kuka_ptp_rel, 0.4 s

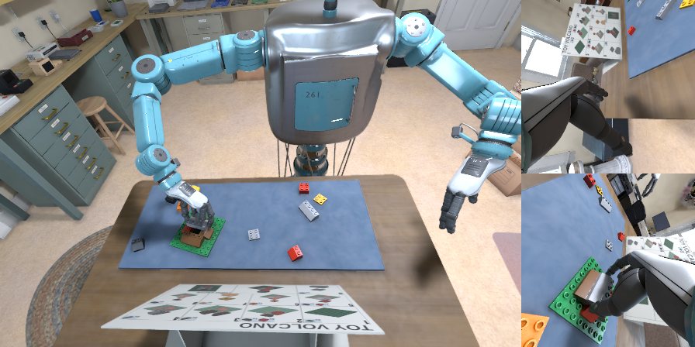R joints 90 81 -105 93 125 -38 -87, 481 -421 53, 28 -10 -95, 35 94 1, 39, tips 17 8 124, 21 80 125, 7 45 64. L joints 55 47 -35 108 58 -75 -21, 560 242 156, 28 20 -94, -57 82 0, 96, tips 15 12 123, 21 -106 124, 4 -106 125. Torso joints 274. Base. Camera 884 -181 685, -68 -6 -73, 1 100 -9

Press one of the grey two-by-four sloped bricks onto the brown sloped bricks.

R: PTP_REL {A1 -0.19, A2 -1.05, A3 -0.60, A4 -0.35, A5 -2.17, A6 0.60, A7 1.54}
R: GRIP(24.4)
R: SET_index({index_x 0.5, index_y -0.9, index_z 0.3})
L: PTP_REL {A1 0.24, A2 -0.30, A3 -0.17, A4 -0.36, A5 -0.11, A6 -0.11, A7 -0.08}
